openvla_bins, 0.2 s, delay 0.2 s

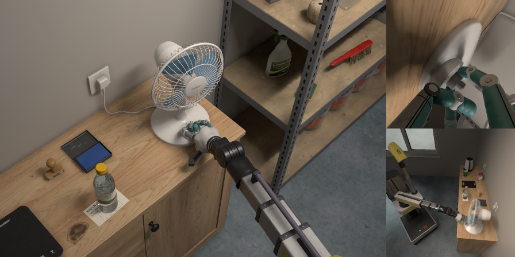R -3 8 1805, -47 -29 84, -22 -88 -43, 35, tips 0 29 103, 20 12 150, -21 12 150. Camera 1464, 4 -62 -79

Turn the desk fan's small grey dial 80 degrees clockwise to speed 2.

127 128 128 127 144 148 36 128 128 128 128 128 128 128 128 128
